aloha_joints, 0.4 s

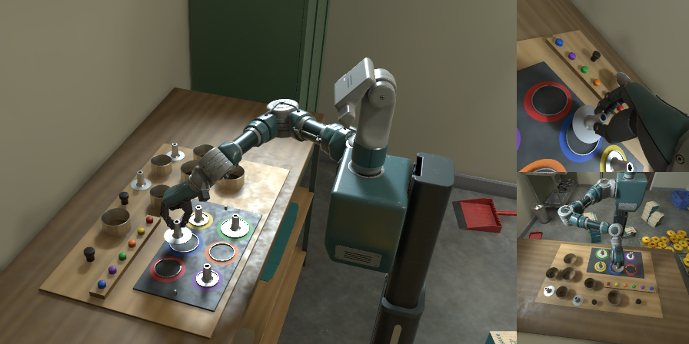R joints 78 40 -85 115 -133 73 -115, 535 -28 96, 0 1 -100, 97 24 0, 11, tips 15 34 124, 25 59 126, 6 60 125, -10 42 56, -22 42 51. Torso joints 694. Base. Camera 20 1081 1135, 21 -79 -58, -96 -28 4
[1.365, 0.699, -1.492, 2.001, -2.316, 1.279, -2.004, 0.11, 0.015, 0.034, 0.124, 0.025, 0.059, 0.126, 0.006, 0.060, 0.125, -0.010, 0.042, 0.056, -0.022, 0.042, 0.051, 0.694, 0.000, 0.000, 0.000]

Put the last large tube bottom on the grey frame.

[1.325, 0.745, -1.513, 2.042, -2.358, 1.255, -1.992, 0.00, 0.017, 0.043, 0.121, 0.023, 0.052, 0.124, 0.006, 0.056, 0.123, -0.010, 0.043, 0.055, -0.021, 0.041, 0.051, 0.694, 0.000, 0.000, 0.000]
